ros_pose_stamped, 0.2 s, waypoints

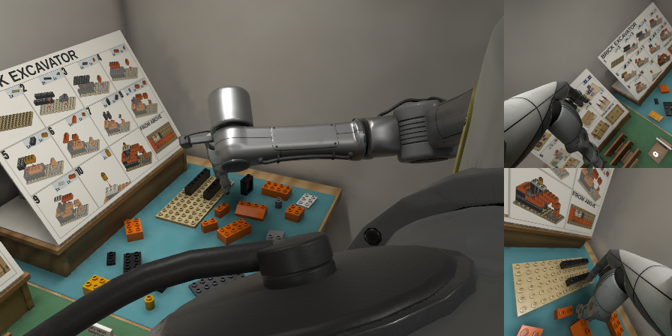R 678 -330 64, -3 -7 -100, 81 -58 1, 32, tips 13 17 134, 16 84 136, 7 47 80, -11 43 72. L 607 185 370, 0 0 -100, -100 0 0, 104, tips 9 10 133, 25 -112 135, 6 -113 135, -11 -113 131. Base. Camera 87 282 581, 55 -67 -50, -77 -63 0
right_pose: {position: {x: 0.6785, y: -0.3304, z: 0.0636}, orientation: {x: 0.889, y: 0.456, z: -0.030, w: 0.022}}
right_gripper: {position: 0.0324}
right_thumb: {thumb_x: 0.0131, thumb_y: 0.0171, thumb_z: 0.1340}
right_index: {index_x: 0.0163, index_y: 0.0843, index_z: 0.1357}
right_middle: {middle_x: 0.0066, middle_y: 0.0472, middle_z: 0.0802}
right_ring: {ring_x: -0.0106, ring_y: 0.0434, ring_z: 0.0715}
left_pose: {position: {x: 0.6073, y: 0.1849, z: 0.3700}, orientation: {x: 0.707, y: -0.707, z: -0.001, w: 0.001}}
left_gripper: {position: 0.1037}
left_thumb: {thumb_x: 0.0088, thumb_y: 0.0099, thumb_z: 0.1331}
left_index: {index_x: 0.0249, index_y: -0.1125, index_z: 0.1348}
left_middle: {middle_x: 0.0065, middle_y: -0.1126, middle_z: 0.1353}
left_ring: {ring_x: -0.0114, ring_y: -0.1133, ring_z: 0.1313}
base: {forward: 0.0000, left: 0.0000, turn_left: 0.000}

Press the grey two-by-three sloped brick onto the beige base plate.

right_pose: {position: {x: 0.6501, y: -0.3251, z: 0.0636}, orientation: {x: 0.851, y: 0.524, z: -0.033, w: 0.025}}
right_gripper: {position: 0.0326}
right_thumb: {thumb_x: 0.0130, thumb_y: 0.0173, thumb_z: 0.1340}
right_index: {index_x: 0.0163, index_y: 0.0848, index_z: 0.1357}
right_middle: {middle_x: 0.0066, middle_y: 0.0472, middle_z: 0.0808}
right_ring: {ring_x: -0.0106, ring_y: 0.0437, ring_z: 0.0719}
left_pose: {position: {x: 0.6072, y: 0.1849, z: 0.3700}, orientation: {x: 0.707, y: -0.707, z: -0.001, w: 0.001}}
